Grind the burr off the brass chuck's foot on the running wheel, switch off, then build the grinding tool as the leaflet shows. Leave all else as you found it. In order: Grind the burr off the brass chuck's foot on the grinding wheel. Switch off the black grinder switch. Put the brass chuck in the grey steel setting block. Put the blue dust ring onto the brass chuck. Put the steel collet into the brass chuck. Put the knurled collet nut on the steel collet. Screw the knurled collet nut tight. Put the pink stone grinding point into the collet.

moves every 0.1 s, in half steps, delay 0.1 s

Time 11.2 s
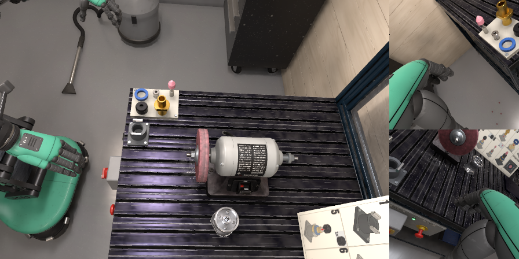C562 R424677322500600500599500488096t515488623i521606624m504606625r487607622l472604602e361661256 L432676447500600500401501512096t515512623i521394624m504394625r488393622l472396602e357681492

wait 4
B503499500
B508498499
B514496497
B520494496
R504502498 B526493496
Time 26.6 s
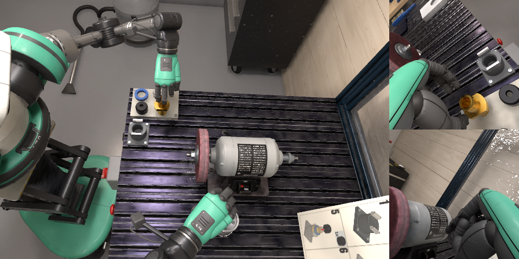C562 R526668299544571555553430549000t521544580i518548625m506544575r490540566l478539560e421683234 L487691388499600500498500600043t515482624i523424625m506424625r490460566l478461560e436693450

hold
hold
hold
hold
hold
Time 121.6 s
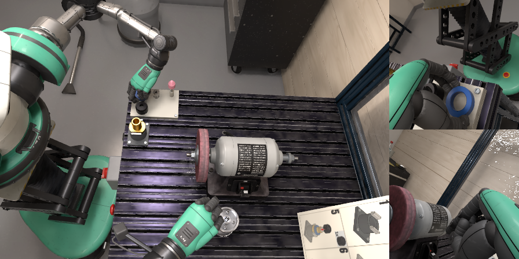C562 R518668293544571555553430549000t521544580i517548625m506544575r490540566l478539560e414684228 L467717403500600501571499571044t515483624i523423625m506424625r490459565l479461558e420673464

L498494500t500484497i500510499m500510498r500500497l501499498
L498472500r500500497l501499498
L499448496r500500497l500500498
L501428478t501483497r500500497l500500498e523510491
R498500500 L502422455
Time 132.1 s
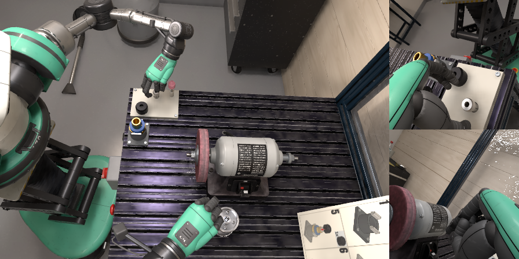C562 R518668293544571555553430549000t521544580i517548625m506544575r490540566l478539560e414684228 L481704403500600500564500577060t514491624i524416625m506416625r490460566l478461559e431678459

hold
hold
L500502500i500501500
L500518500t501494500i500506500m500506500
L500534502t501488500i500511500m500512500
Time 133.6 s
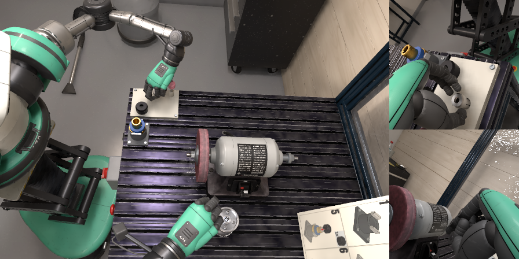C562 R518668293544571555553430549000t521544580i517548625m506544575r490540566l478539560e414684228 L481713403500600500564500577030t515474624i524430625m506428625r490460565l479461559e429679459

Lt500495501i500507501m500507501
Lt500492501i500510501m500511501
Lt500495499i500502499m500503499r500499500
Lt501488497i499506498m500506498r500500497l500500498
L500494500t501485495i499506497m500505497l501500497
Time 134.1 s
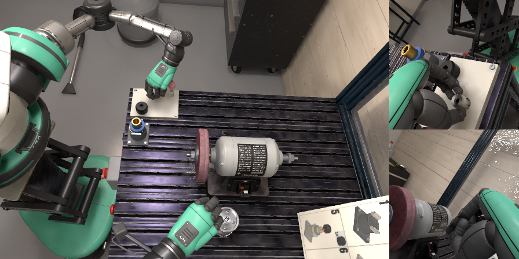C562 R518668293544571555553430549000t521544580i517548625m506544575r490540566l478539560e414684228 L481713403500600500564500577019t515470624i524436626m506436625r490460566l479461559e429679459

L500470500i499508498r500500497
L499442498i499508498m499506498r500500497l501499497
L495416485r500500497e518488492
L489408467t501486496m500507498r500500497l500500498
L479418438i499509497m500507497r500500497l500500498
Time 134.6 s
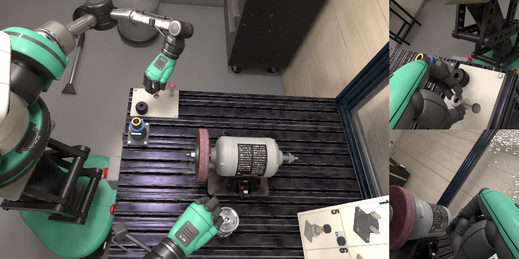C562 R518668293544571554553430549000t521544580i517548625m506544575r490540566l478539560e414684228 L480700402500600500564500577016t515468624i524436625m506437625r490460561l479460555e431678458

L471440413t501485495l500500498
L466454398r500499497l500499498
L467462396
L466476398e547506457
L466490406i498508498r500499499l500499499
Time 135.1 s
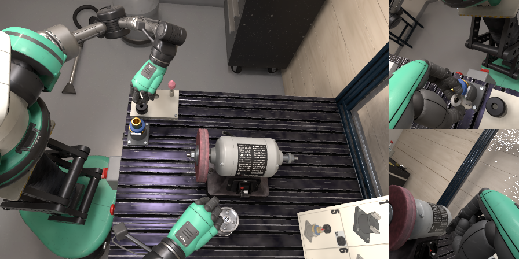C562 R518668293544571554553430549000t521544580i517548625m506544575r490540566l478539560e413684228 L473687379500600500565500576015t515468624i524437625m506437625r490459557l478459552e443680450

L472502426
L481508448
L492506473t502485495r500499499
L498502491
hold
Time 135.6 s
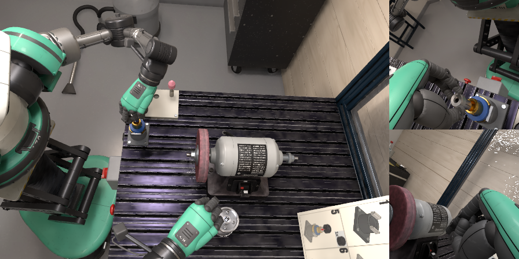C562 R518668293544571555553430549000t521544580i517548625m506544575r490540566l478539560e413684228 L468688365500600500564500576015t515468624i524437625m506437625r490458556l478458551e450682442

hold
hold
hold
hold
hold
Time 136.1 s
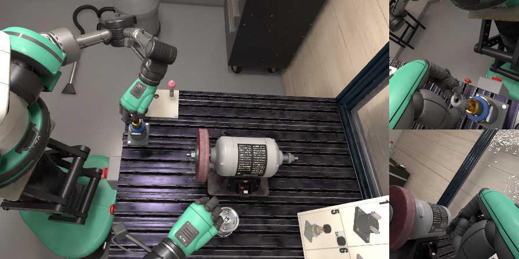C562 R518668293544571555553430549000t521544580i517548625m506544575r490540566l478539560e413684228 L468688365500600500564500577016t515468624i524437625m506437625r490458556l478458551e449682442

L500500502500500502500
L500502502499500506500
L501504502498500508500
L501506502
L500508500
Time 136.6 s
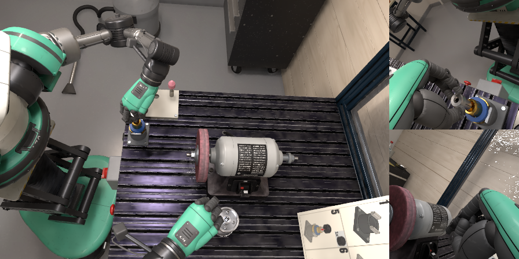C562 R518668293544571555553430549000t521544580i517548625m506544575r490540566l478539560e413684228 L468688365496600499564503576016t515468624i524437625m506437625r490458556l478458551e449682442

L498510500
L498512500
L500512500
L500512500
L500510500
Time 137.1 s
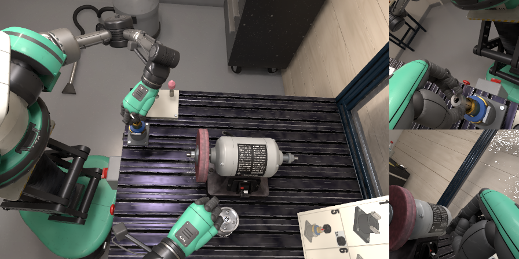C562 R518668293544571555553430549000t521544580i517548625m506544575r490540566l478539560e413684228 L468691365496600499564503576016t515468624i524437625m506437625r490458556l478458551e448683443

L500510500
L500510500
L498512501
L498512501
L500512500
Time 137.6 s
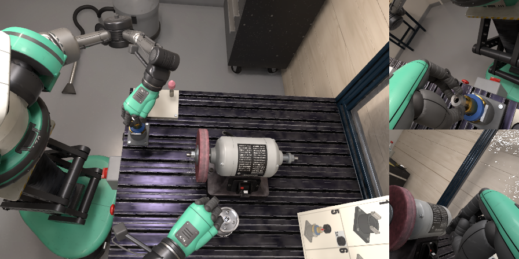C562 R518668293544571555553430549000t521544580i517548625m506544575r490540566l478539560e413684228 L468694366496600499564503576016t516468624i524437625m506437625r490458556l478458551e447684443

L500510500
L500510500
L500512500
L500512500
L498510500
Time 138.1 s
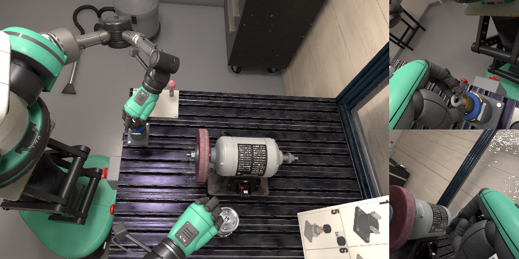C562 R518668293544571555553430549000t521544580i517548625m506544575r490540566l478539560e413684228 L468698365496600499564503576015t516468624i524437625m506437624r490458556l478458551e447685444

L500498500t500485495i498509497m500506499r499499499
hold
hold
hold
hold
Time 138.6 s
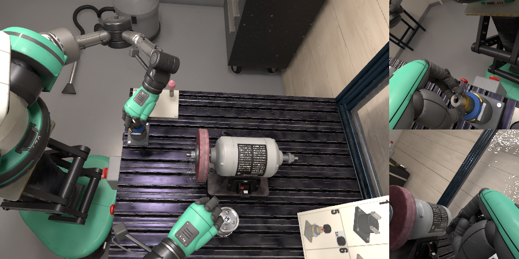C562 R518668293544571555553430549000t521544580i517548625m506544575r490540566l478539560e413684228 L468697365496600499564503576016t515468624i523437625m506437625r490457556l478458551e447685444

hold
hold
hold
hold
Lt501491497i499506498m500504498
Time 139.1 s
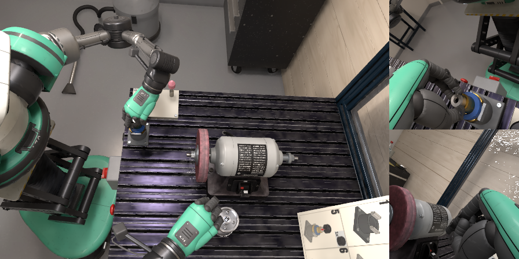C562 R518668293544571555553430549000t521544580i517548625m506544575r490540566l478539560e413684228 L468697365496600499564503576016t515468624i523437625m506437625r490457556l478458551e447685444

Lt500498500i500501500m500501500
Lt500501500i500499500m500499500
Lt500501500i500498500m500498500
Lt500502500i500498500m500497500
Lt500502500i500497500m500497500
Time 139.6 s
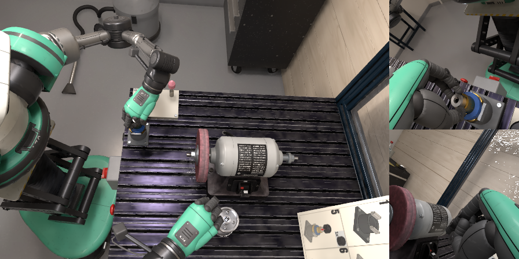C562 R518668293544571555553430549000t521544580i517548625m506544575r490540566l478539560e413684228 L468697365496600499564503577020t515470624i523435625m506435625r490457556l478458551e447685444

Lt500508500i500493500m500493500r500502502l500501502
Lt500513500i500488500m500488500r500501504l501502503
Lt500516500i500486500m500486500r501503505l501502506
Lr500501506l500500504
Ll500500503
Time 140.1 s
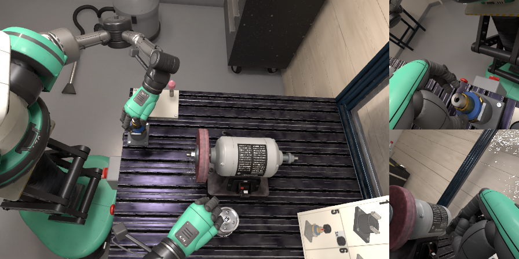C562 R518668293544571555553430549000t521544580i517548625m506544575r490540566l478539560e413684228 L468697365496600499564503577048t515484624i524421626m506422625r490460560l479460555e447685444

Lr500500504l500500502
hold
Lr500500502
Ll501500501
Lr500500501
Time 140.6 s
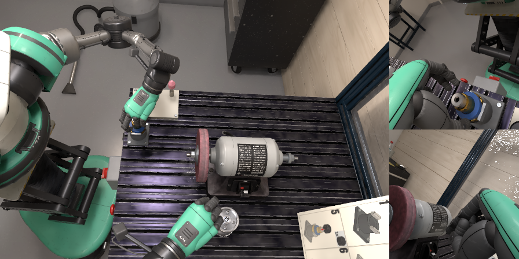C562 R518668293544571555553430549000t521544580i517548625m506544575r490540566l478539560e413684228 L468697365496600499564503576055t515488624i524418625m506419625r490460565l478460558e447685444

L500490502
L500466502500498500500l500501501
L499450504500490500500
L499460512502476499500
L499482520502466499500
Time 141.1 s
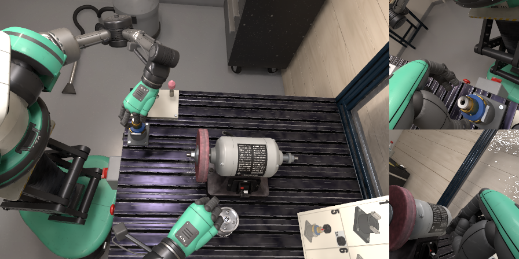C562 R518668293544571555553430549000t521544580i517548625m506544575r490540566l478539560e413684228 L468691366496600499561503579055t515488624i524418625m506419625r490460566l479461560e448684444

L500500527502462499500
L500506527500460500500
L500508525500460498500
L501506523500460498500
L501506523502460499500
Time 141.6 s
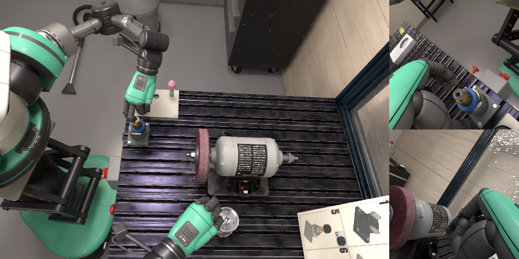C562 R518668293544571555553430549000t521544580i517548625m506544575r490540566l478539560e413684228 L468691372498600499531501595055t515488624i524418625m506419625r490460566l479461560e437679454

L500506525502460499500
L499508524500462498500
L499508524500462498500
L500514527500460498500
L501524533502462499500
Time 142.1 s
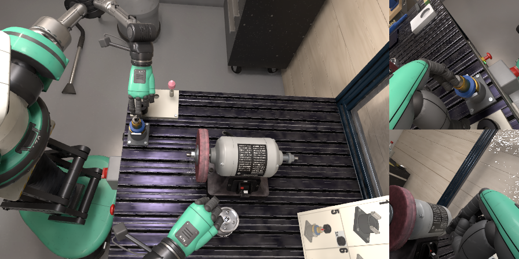C562 R518668293544571555553430549000t521544580i517548625m506544575r490540566l478539560e413684228 L468693378499600500497500600055t515488624i524418625m506419625r490460566l479461560e423670463

L501544541502466498500
L500556545500474500500e424434509
L499554539500484500500
L500538525
L500520510
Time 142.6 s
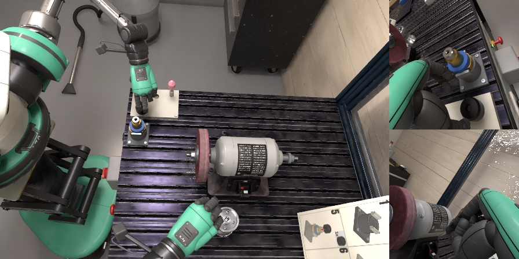C562 R518668293544571555553430549000t521544580i517548625m506544575r490540566l478539560e413684228 L469704387499600500474499597055t515488624i524418625m506419625r490460566l479461560e405654467

hold
hold
L500498500
hold
hold
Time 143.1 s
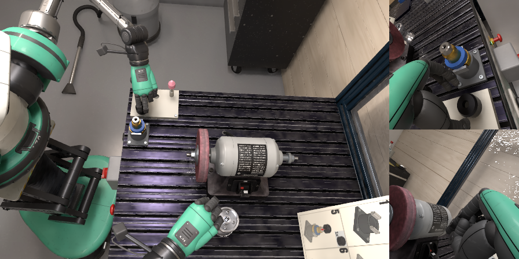C562 R518668293544571555553430549000t521544580i517548625m506544575r490540566l478539560e414684228 L469706388499600501474499597055t515488624i524418625m506419625r490460566l479461560e404653467

hold
L502500500
hold
hold
hold
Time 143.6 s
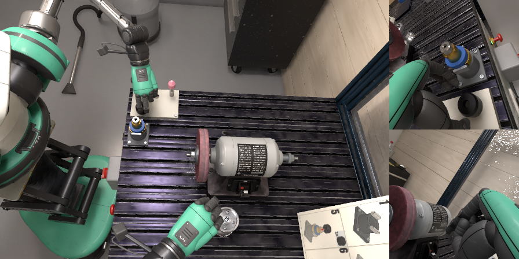C562 R518668293544571555553430549000t521544580i517548625m506544575r490540566l478539560e413684228 L469706388499600501474499597055t515488624i524418625m506419625r490460566l479461560e404654467

hold
hold
hold
hold
hold
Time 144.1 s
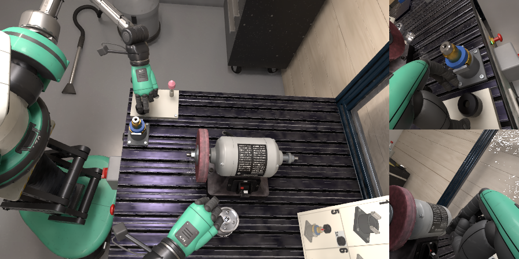C562 R518668293544571555553430549000t521544580i517548625m506544575r490540566l478539560e413684228 L469706388499600501474499597055t515488624i524418625m506419625r490460566l479461560e404654467

hold
hold
hold
hold
hold
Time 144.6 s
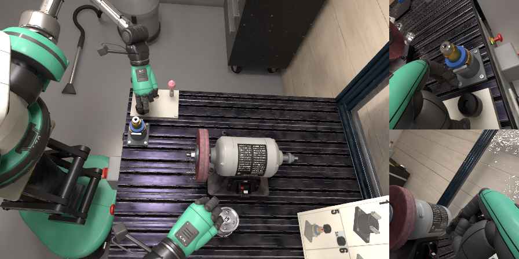C562 R518668293544571555553430549000t521544580i517548625m506544575r490540566l478539560e413684228 L469706388499600501474499597055t515488624i524418625m506419625r490460566l479461560e404654467

hold
hold
hold
hold
hold
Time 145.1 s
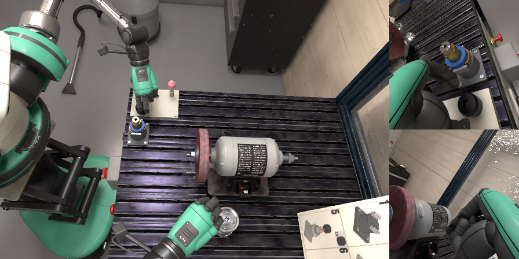C562 R518668293544571555553430549000t521544580i517548625m506544575r490540566l478539560e413684228 L469706388499600501474499597055t515488624i524418625m506419625r490460566l479461560e404654467

hold
hold
hold
hold
hold
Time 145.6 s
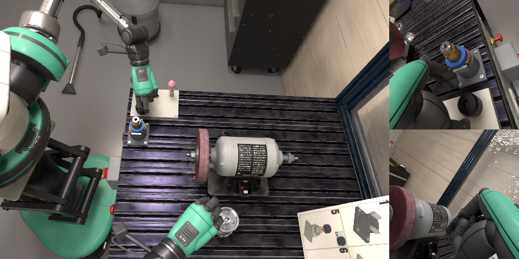C562 R518668293544571555553430549000t521544580i517548625m506544575r490540566l478539560e413684228 L469706388499600501474499597055t515488624i524418625m506419625r490460566l479461560e404654467

hold
hold
hold
L498518500
L498536500
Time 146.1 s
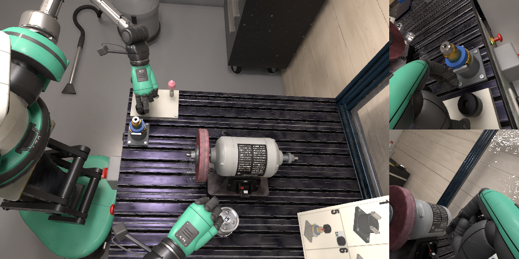C562 R518668293544571555553430549000t521544580i517548625m506544575r490540566l478539560e413684228 L469706388500600501474499597055t515488624i524418625m506419625r490460566l479461560e404654467

L496546499
L498540501
L498524500
hold
hold
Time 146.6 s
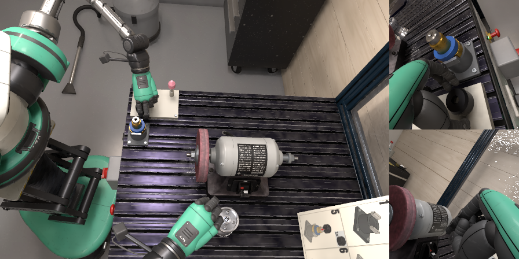C562 R518668293544571555553430549000t521544580i517548625m506544575r490540566l478539560e413684228 L469715388499600501474499597055t515488624i524418625m506419625r490460566l479461560e405654467

hold
hold
Lt500496500i500503500m500503500
Lt500491500i500509500m500509500
Lt500488500i500512500m500512500
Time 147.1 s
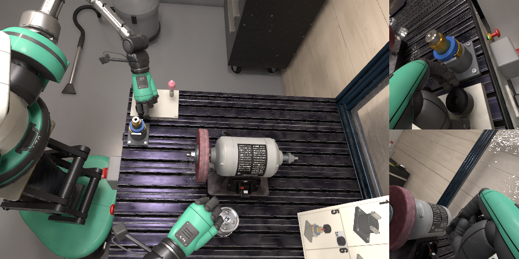C562 R518668293544571555553430549000t521544580i517548625m506544575r490540566l478539560e413684228 L469715388499600501474499597052t515487624i523419625m506420625r490460566l479461560e405654467

Lt500489500i500512500m500511500
Lt501497500i500501500m500501500
Lt501489498i499503499m500503498r500499498l501499498
Lt502481495i499507498m500506497r500500497
Lt502480495i499509498m500509497l501500497
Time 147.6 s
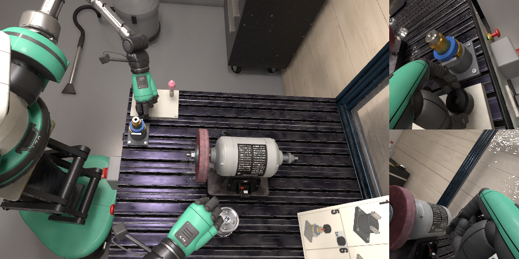C562 R518668293544571555553430549000t521544580i517548625m506544575r490540566l478539560e413684228 L469715388499600501474499597037t515479624i524427626m506427625r490460565l479461559e405654467

L500494500t501479495i499513497m500512497r500500497l501500497
L500474500r500500497
L500448498r500500497l500500498
L501422488500498500500r500500497l500500498
L500408473498496500500
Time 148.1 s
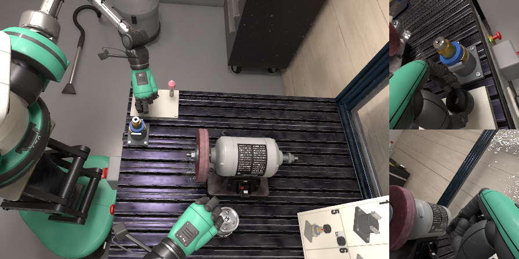C562 R518668293544571555553430549000t521544580i517548625m506544575r490540566l478539560e413684228 L469708388500600501474499597035t515478624i524428625m506428625r490460561l479461555e404654467

L498408454500494500500i498511498r500499497l500499498
L498420438500494500500
L497446423
L498470418498496500500r499499498l500499498
L498490430
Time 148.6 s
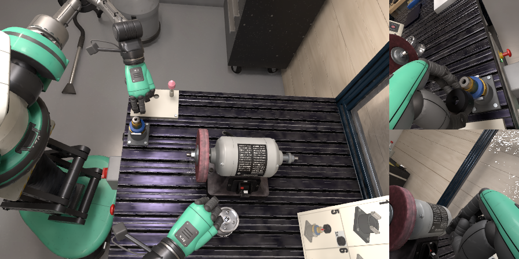C562 R518668293544571554553430549000t521544580i517548625m506544575r490540566l478539560e413684228 L468690374500600500471500596035t515478624i524428626m506428625r490459558l479460553e418665465

L497500450
L496502474r500498499l500499499
hold
hold
hold
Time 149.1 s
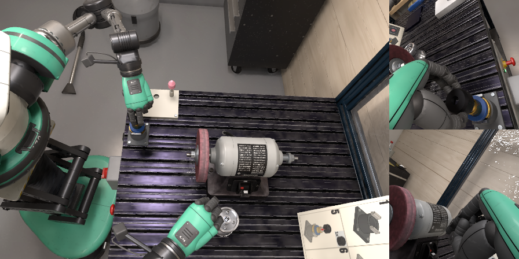C562 R518668293544571554553430549000t521544580i517548625m506544575r490540566l478539560e413684228 L468690365500600500469500595035t515478624i524428626m506428625r490457556l478458551e432677458

L500500500
hold
hold
hold
hold
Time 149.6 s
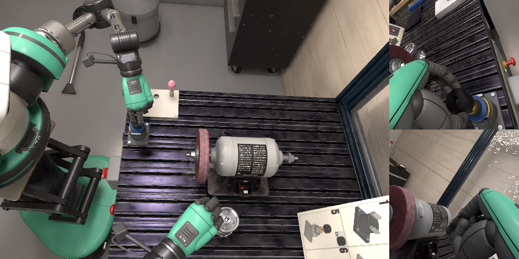C562 R518668293544571555553430549000t521544580i517548625m506544575r490540566l478539560e413684228 L468690365500600500470500595035t515478624i524428626m506428625r490457556l478458551e431676458

L498502501
L498504501
L498506501
L498508500
L498510500
